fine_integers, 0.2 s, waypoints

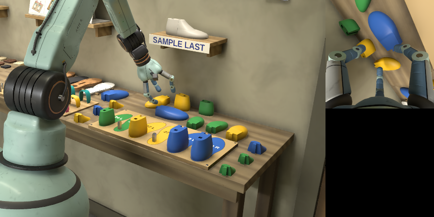R 565 52 84, 44 -27 -86, -29 86 -42, 74, tips 0 -45 147, 39 23 147, -39 23 147. Base. Camera -596 -747 552, 77 53 -35, 57 -82 3
56532,5180,8446,-5285,26442,-5076,7402,0,-4487,14652,3895,2256,14658,-3904,2267,14654,0,0,0

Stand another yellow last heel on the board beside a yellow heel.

58436,4707,8103,-8873,25435,-6201,7464,0,-4511,14654,3848,2239,14656,-3935,2282,14657,21,-1,-2
